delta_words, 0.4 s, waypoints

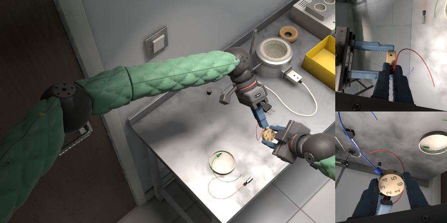R 255 1007 532, -41 70 59, -51 36 -78, 39. L 233 981 562, 41 70 -59, -25 70 67, 7. Camera 1190, -5 85 53, 100 6 0

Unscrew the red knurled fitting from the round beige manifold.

R right 0 tipaway 0 close 10 L left 1 up 3 away 2 tipaway 0 close 7
